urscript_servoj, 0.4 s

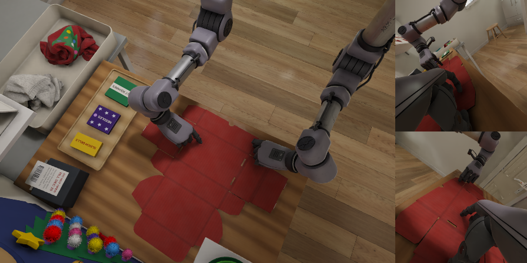R joints 12 -7 87 31 -97 -84, 441 -118 12, 0 1 -100, 0 100 1, 73, tips 16 -14 122, 26 106 124, 5 44 74, -11 40 66, -27 38 60. L joints -3 2 101 46 -94 -83, 358 146 0, 1 -13 -99, -3 99 -13, 24, tips 16 -19 107, 23 -73 110, 5 -43 74, -11 -40 66, -27 -38 60. Torso joints 631. Base. Camera 656 105 890, -27 -20 -94, -53 85 -3
servoj([0.2049, -0.1255, 1.5251, 0.5340, -1.6929, -1.4639]) # right
rq_move(60) # right
set_thumb([0.016, -0.014, 0.122]) # right
set_index([0.026, 0.106, 0.124]) # right
set_middle([0.005, 0.044, 0.074]) # right
set_ring([-0.011, 0.040, 0.066]) # right
set_little([-0.027, 0.038, 0.060]) # right
servoj([-0.0542, 0.0284, 1.7708, 0.8108, -1.6472, -1.4422]) # left
rq_move(190) # left
set_thumb([0.016, -0.019, 0.107]) # left
set_index([0.023, -0.073, 0.110]) # left
set_middle([0.005, -0.043, 0.074]) # left
set_ring([-0.011, -0.040, 0.066]) # left
set_little([-0.027, -0.038, 0.060]) # left
set_torso([0.631])
set_base([0.000, 0.000, 0.0000])

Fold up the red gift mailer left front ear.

servoj([0.1998, -0.1226, 1.5114, 0.5333, -1.6745, -1.4740]) # right
rq_move(100) # right
set_thumb([0.014, -0.009, 0.123]) # right
set_index([0.026, 0.103, 0.125]) # right
set_middle([0.005, 0.044, 0.075]) # right
set_ring([-0.011, 0.040, 0.067]) # right
servoj([-0.0614, 0.0711, 1.7677, 0.9538, -1.6195, -1.4386]) # left
rq_move(191) # left
set_thumb([0.014, -0.019, 0.109]) # left
set_middle([0.005, -0.043, 0.075]) # left
set_torso([0.629])
set_base([0.000, 0.000, -0.0001])
